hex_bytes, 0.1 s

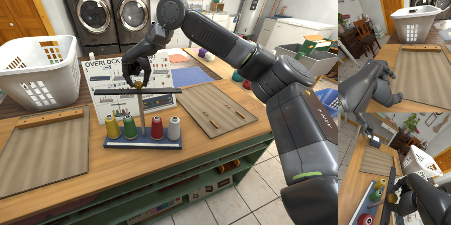R -93 245 422, 0 100 0, -99 0 14, 12, tips 8 27 125, 21 64 126, 7 44 69, -10 42 62, -22 41 56. L -522 404 169, 29 88 37, 79 0 -62, 26, tips 15 -19 124, 15 -75 126, 7 -43 74, -10 -41 66, -21 -39 60. Base. Head -22 36. Camera 1336, 2 66 75, 100 -3 0

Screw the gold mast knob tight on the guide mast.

800800800800800800FF6810800800800800800800800800800800800800800800800800800800800800B9A800800800800800800800800800800800800800800800800800800800800
